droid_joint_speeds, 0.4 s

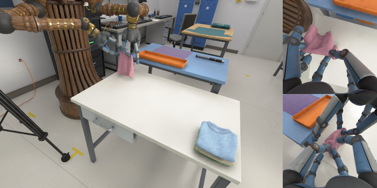R joints 34 88 -95 127 -139 54 10, 647 126 875, 53 59 -61, 32 -80 -50, 0, tips 0 -10 178, 45 0 179, 2 10 178, -48 0 179. L joints 33 94 -86 84 98 -100 -48, 741 164 878, -12 2 -99, 17 99 0, 2, tips 0 11 179, 116 0 177, -3 -11 178, -116 0 177. Torso joints 118. Base. Camera 1556 -417 1231, -62 54 -57, 63 78 6

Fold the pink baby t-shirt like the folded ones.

[0.15, -0.02, -0.05, -0.01, 0.03, -0.14, -0.10, 1.00, 0.000, 0.000, 0.000, 0.000, 0.000, 0.000, 0.000, 0.000, 0.000, 0.000, 0.000, 0.000, -0.13, 0.01, -0.07, -0.13, 0.02, 0.06, 0.01, 1.00, 0.000, 0.000, 0.000, 0.000, 0.000, 0.000, 0.000, 0.000, 0.000, 0.000, 0.000, 0.000, 0.000, 0.000, 0.000, 0.000]
